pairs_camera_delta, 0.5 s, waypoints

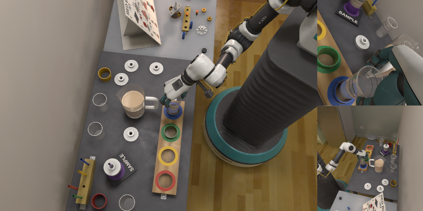R 66 -20 1202, 0 35 94, -90 40 -15, 53, tips 15 13 125, 24 80 125, 7 81 126, -10 42 59, -21 41 54. Base. Camera 1275, 0 -36 -93

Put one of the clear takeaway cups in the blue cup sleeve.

position x=+0 y=+12 z=+34 rotation rx=+0.7 ry=+0.0 rz=+0.0 grip=-15 thumb thumb_x=+0 thumb_y=+6 thumb_z=+0 index index_x=-1 index_y=-2 index_z=+0 middle middle_x=+0 middle_y=-4 middle_z=-1 ring ring_x=+0 ring_y=+0 ring_z=+0 little little_x=+1 little_y=+0 little_z=+0 | base forward=+0 left=+0 turn_left=+0.0
